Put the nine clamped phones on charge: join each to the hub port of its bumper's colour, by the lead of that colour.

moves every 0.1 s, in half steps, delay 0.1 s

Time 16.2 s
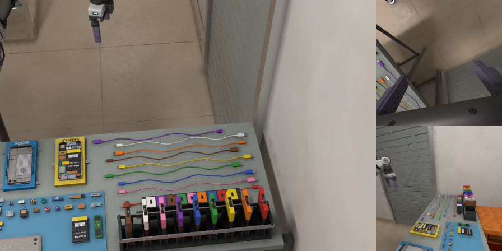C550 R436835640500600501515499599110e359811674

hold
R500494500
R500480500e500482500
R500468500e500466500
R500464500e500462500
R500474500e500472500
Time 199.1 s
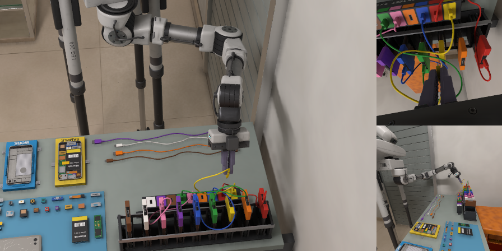C550 R540846495503586448598507517006e542824612

R509536452497504490500e493512467
R503542482e498518493
R500530497
hold
hold
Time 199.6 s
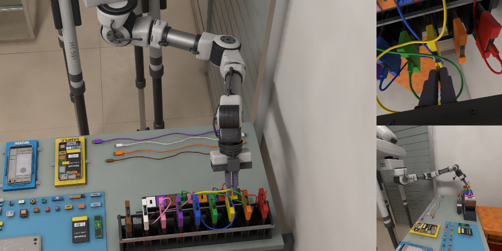C550 R542853484508584446599499513006e540825604

hold
hold
R498504496
R497506490
R498508489
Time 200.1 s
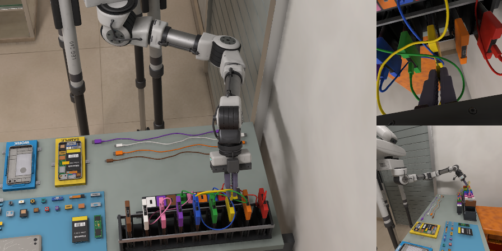C550 R542854483508584446599500513006e540826603

R500510493
R500510497
R498510499
R500512500
R500512500
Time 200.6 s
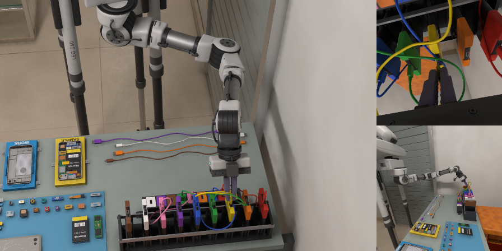C550 R541857482508584446599500514006e539827602

R500508500
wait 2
R500504500
R500498503
R500498507
R500498513
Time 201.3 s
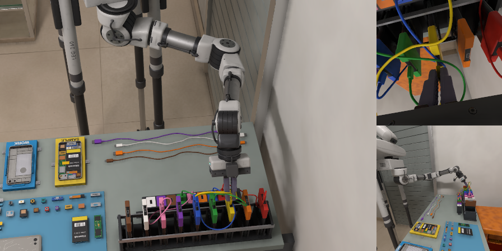C550 R541857482508584446599499514006e539827602

R501498516
R500498517
R498500519
R498500519
R499500522
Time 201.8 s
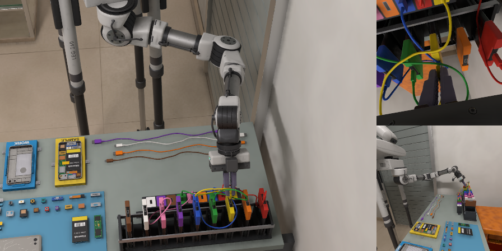C550 R541856487508584446599499514006e540828606

R499500522e505496524
R498500523
R498498523
R498498523
R500500523
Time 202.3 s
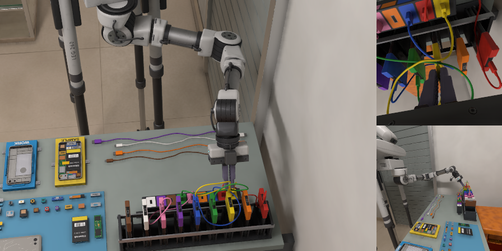C550 R541856493508584446599499514006e541828612

R501502518
R504502515
R503502512
R506502512
R510510510
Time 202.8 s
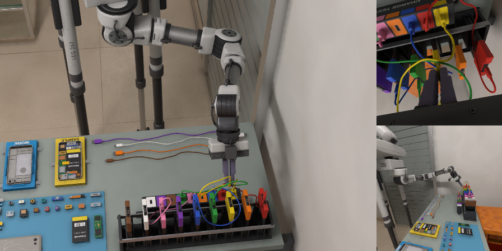C550 R541857497508584446599500514006e542829616

R511514506
R506504502
R500490500
R495482496
R495480494
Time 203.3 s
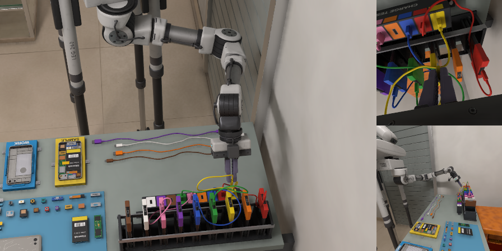C550 R543857498508584447599500514006e542830618

R497480490e500484493
R497482490e501480488
R496488485
R496496479
R498498476
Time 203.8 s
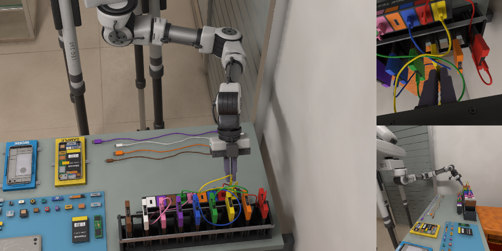C550 R542853495508584447599500514006e542827615

R500498477
R497498478
R498500476
R500502477
R502504477
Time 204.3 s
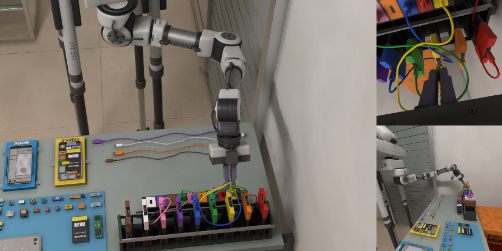C550 R541852489508584447599500513006e541826609

R504504478
R503506480
R501504488
R501502496
hold
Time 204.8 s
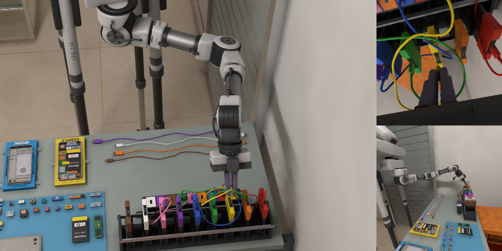C550 R542853484508584447599500514006e540826604

hold
R498508499
R498514499
R498512499
R500510500e500498503
R500508500
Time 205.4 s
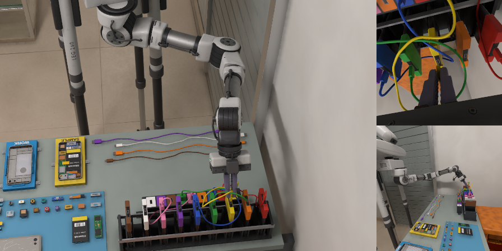C550 R542855484508584446599500514006e540827604

R502508501
R500510500
R500512500500502500500
R500516500
R500522500
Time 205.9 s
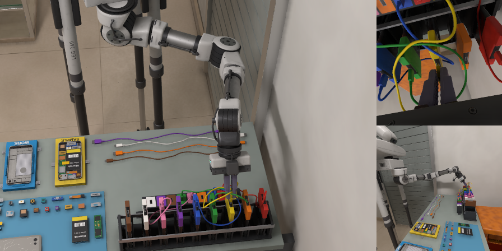C550 R542857484508584446599499513006e540828604

hold
hold
R500526500
R500530500
hold
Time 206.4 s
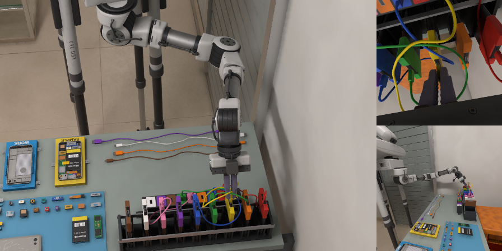C550 R542858484508583444599499513006e540829605

hold
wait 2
R500524500
R500528500
hold
R500526500
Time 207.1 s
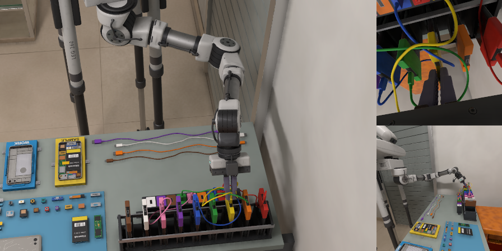C550 R542859484508582444599499513006e540830605

R500516500
R500506500
R500500500
R500496500
hold
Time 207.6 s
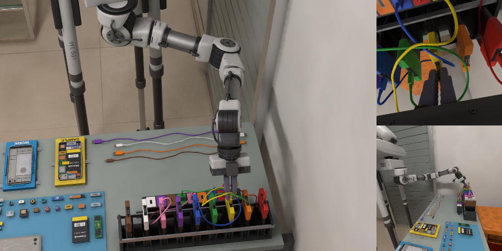C550 R542858484508584446599499513006e540829604

hold
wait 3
R499496502500500500512
hold
hold
hold
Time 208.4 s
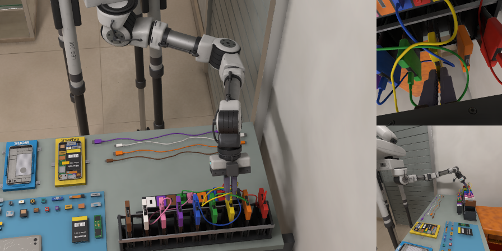C550 R542858484507584447599499513006e540829604

hold
hold
R499488504
R499458514e504476511
R497436533502502494500e508462526
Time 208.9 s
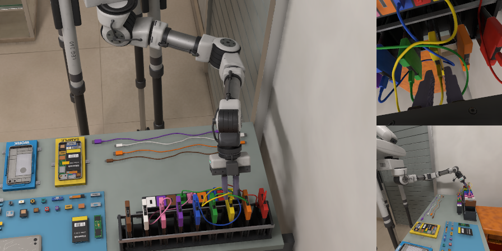C550 R542857484507584446599499513018e540828604

R495430559505508486500
R493450585514520475505e511454558
R495486606522530464500e509456572
R493516615528536456500e504460581
R490536616533538453500e500466576
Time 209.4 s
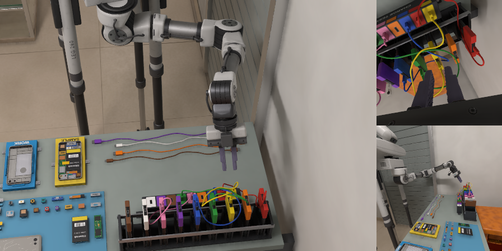C550 R540844502516587453598481499023e542817617

R490546610539540452500e496460562
R492552604545542451500
R496564598549542452500
R501568588553542453500
R505572579558540453500e492452484
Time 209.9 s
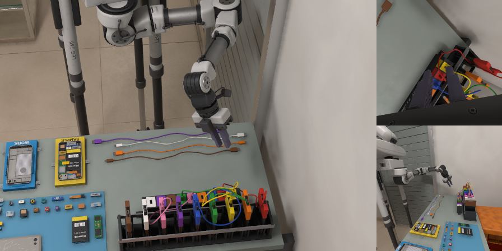C550 R539856532543587474572450451023e542807633

R510572573562538454500
R514574568565536457500
R516576565567534461500
R515572559565528464500
R514568548557522471500
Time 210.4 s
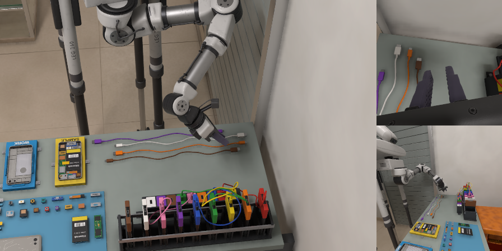C550 R542876551573569500527472408023e540797623

R510564533543514480500
R504558518523506490500
R501540508508502496500
R500518503
R500504500
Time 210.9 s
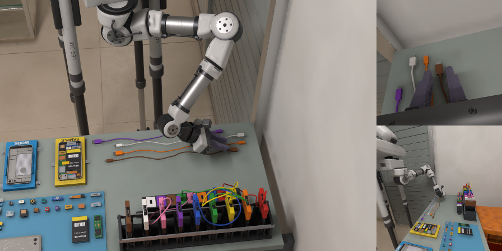C550 R545892559584553511513500401023e540805608

hold
hold
R515508504
R532514507
R536522509
R530528507
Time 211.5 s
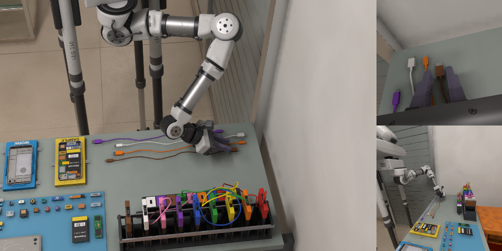C550 R549894560584553511513500401023e540805610

R518528503e501512498
R507522500e500508493
R502512501
hold
R499504502500500503477
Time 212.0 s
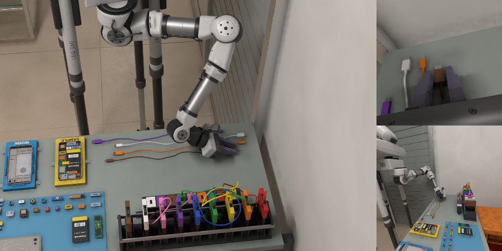C550 R553899561585552511513500401023e541808610

hold
R499504502500500500500
hold
R500504500
hold
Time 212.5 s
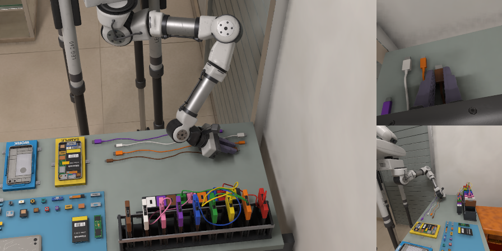C550 R553899561585552511513500401015e541808610

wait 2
R501476498
R501444498
R502412501
R498396499499500502500
R488390493498500509500e486434555
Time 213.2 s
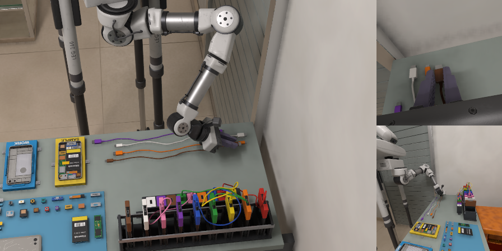C550 R553888561584553511513500401015e540799614

R474394488497502518500e486448565
R451418478493504532500e493480565
R431446468491504546500e505516556
R424470465489504552500
R419482464487506553500
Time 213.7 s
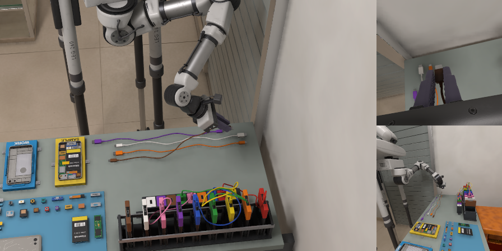C550 R542864557569572506511498401015e538790629

R415486463487506553500
R415488463487506553500
R416490462487504553500
R416490459487504553500e511548496
R422492451487504553500
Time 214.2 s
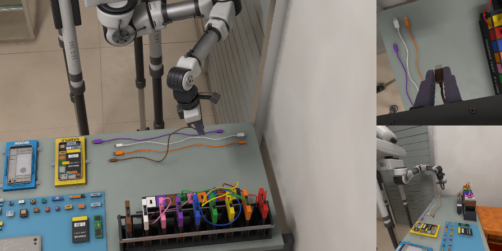C550 R519860547527596494508492401015e540800634

R432492441486504552500
R448496426486504552500
R461502413489502552500e507574448
R473508399491502546500e502564431
R485512391491502538500e494558418
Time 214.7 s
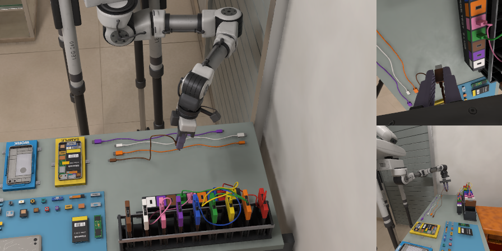C550 R503858529478596483511485402015e543817625

R493520387492502534500e488556410
R495532394494504528500e482546414
R496556422497502518500e483546437
R498568453498500509500e487540468
R500564480498500503500
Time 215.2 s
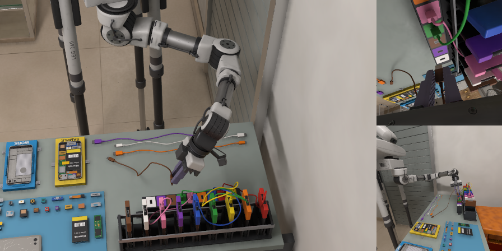C550 R499866502450584480512484402015e539831603

R501550496
R500528500
R499510502
hold
R502500501
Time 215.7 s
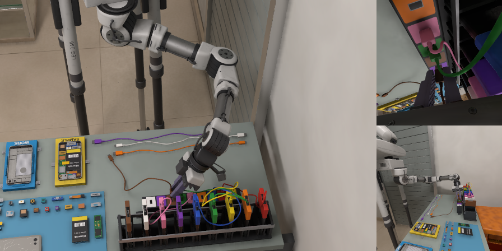C550 R499877499449583479512483402015e538837602

hold
hold
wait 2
R503500500
hold
R500500500
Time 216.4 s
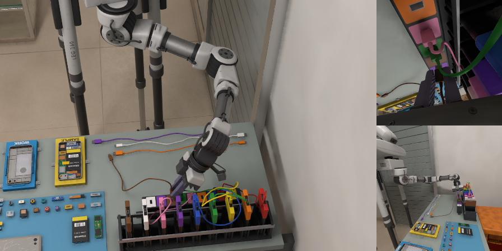C550 R500877500449584479513483402015e538837602

hold
R497502500
R497508500
R499512502
R499512502498498499500
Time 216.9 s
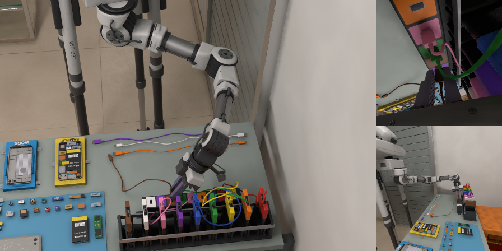C550 R499878500449584479512483402015e538838602

R500510500
R500508500500500500500
R500510500
R501512498
R501514498
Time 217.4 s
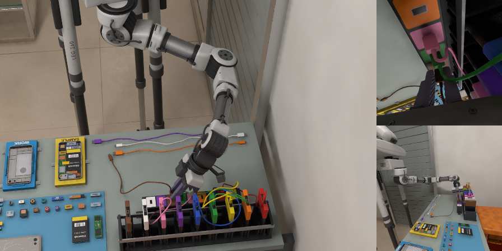C550 R499881500450584478513482402015e537840603

R500516500
R500516500
hold
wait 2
R500508500
R500502500503500500510e501492498
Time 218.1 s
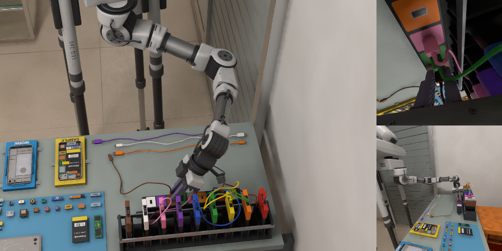C550 R499881500449583478513482403015e537841603

R500502500503500500508e501492498
Re501494498
hold
R500500500
hold
